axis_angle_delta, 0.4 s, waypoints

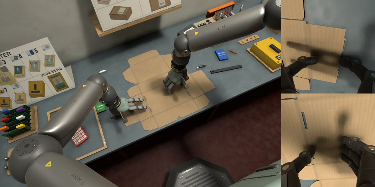R 581 -43 20, 1 1 -100, 0 100 1, 55, tips 0 -38 145, 23 35 146, 0 35 146, -23 36 146. L 547 258 7, 0 -18 -98, 0 98 -18, 40, tips 0 31 130, 23 -102 129, 0 -26 131, -23 -102 129. Base. Camera 179 243 763, 51 -11 -85, -38 -92 -11

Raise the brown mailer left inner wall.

right position: -0.1 -0.1 -1.0; rotation: -0.99 -0.01 0.16 0.6; gripper: 5.5; thumb: 0.0 0.3 0.0; index: 0.0 0.3 0.2; middle: 0.0 0.3 0.1; ring: 0.0 -0.1 0.0
left position: 0.0 -0.1 0.7; rotation: -1.00 0.05 0.01 11.4; gripper: 2.4; thumb: 0.0 -1.0 -0.1; index: 0.0 0.0 0.1; middle: 0.0 0.0 -0.1; ring: 0.0 0.0 0.1
base: 0.0 0.0 0.0
